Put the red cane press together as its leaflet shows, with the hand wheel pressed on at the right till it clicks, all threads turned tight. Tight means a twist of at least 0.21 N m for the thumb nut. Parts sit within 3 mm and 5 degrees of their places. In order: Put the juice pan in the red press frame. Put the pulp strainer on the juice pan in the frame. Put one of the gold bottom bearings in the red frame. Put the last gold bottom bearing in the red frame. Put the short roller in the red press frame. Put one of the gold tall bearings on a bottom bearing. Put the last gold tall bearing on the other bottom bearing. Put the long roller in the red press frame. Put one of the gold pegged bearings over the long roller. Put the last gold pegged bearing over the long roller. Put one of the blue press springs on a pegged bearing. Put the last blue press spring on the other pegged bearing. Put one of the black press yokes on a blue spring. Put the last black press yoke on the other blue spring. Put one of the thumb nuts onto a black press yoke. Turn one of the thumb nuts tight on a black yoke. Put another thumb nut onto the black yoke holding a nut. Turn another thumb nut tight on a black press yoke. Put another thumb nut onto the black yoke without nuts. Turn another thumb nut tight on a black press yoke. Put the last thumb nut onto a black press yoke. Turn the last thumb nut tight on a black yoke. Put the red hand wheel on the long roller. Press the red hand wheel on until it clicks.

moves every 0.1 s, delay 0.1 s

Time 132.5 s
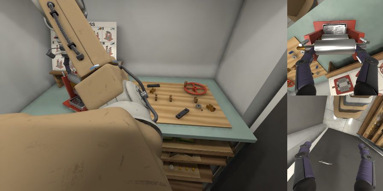C537 R589544188500600500484500599126t500426646i500574647e548478148 L419572392500600500414500552107t500562647i500438649e453497341 E580536

L501494498
L501495498
L502495497501500500500
L502496497
L501496498
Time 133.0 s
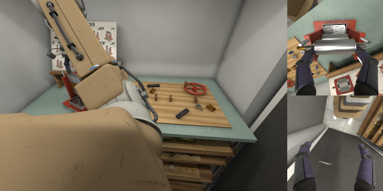C537 R589544188500600500484500599126t500426646i500574647e548478148 L420573392500600500414500552107t500562647i500438649e452497340 E580536

L500497498
L500497498
L500497498
L500497498
